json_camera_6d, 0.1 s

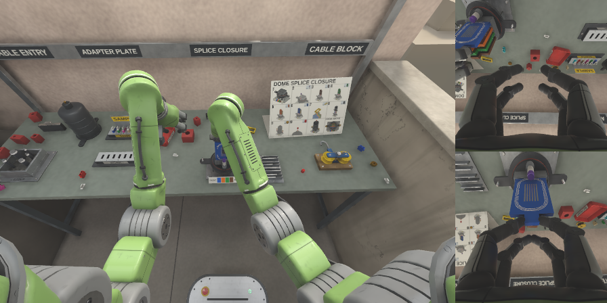R -11 -65 734, -3 14 99, -100 1 -3, 17, tips 18 -15 146, 18 18 146, -18 5 146, -18 -5 146. L -189 -90 659, 0 14 99, -100 0 0, 29, tips 18 23 147, 18 -22 146, -18 -22 146, -18 22 146. Base. Head 0 52. Camera 1598, 0 -61 -79
{"right": {"position": [-0.011, -0.065, 0.734], "rotation": [0.014, 0.990, -0.143, -0.999, 0.010, -0.031], "gripper": 0.017, "thumb": [0.018, -0.015, 0.146], "index": [0.018, 0.018, 0.146], "middle": [-0.018, 0.005, 0.146], "ring": [-0.018, -0.005, 0.146]}, "left": {"position": [-0.189, -0.090, 0.659], "rotation": [0.001, 0.990, -0.138, -1.000, 0.000, -0.004], "gripper": 0.029, "thumb": [0.018, 0.023, 0.147], "index": [0.018, -0.022, 0.146], "middle": [-0.018, -0.022, 0.146], "ring": [-0.018, 0.022, 0.146]}, "base": [0.000, 0.000, 0.000], "head": [0.000, 0.909]}

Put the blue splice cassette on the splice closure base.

{"right": {"position": [-0.012, -0.061, 0.738], "rotation": [0.014, 0.990, -0.142, -0.999, 0.009, -0.032], "gripper": 0.002, "thumb": [0.018, 0.009, 0.134], "index": [0.018, -0.017, 0.126], "middle": [-0.018, -0.029, 0.122], "ring": [-0.018, 0.030, 0.122]}, "left": {"position": [-0.189, -0.090, 0.659], "rotation": [0.001, 0.990, -0.138, -1.000, 0.000, -0.004], "gripper": 0.029, "thumb": [0.018, 0.023, 0.147], "index": [0.018, -0.023, 0.147], "middle": [-0.018, -0.022, 0.147], "ring": [-0.018, 0.022, 0.147]}, "base": [0.000, 0.000, 0.000], "head": [0.000, 0.909]}
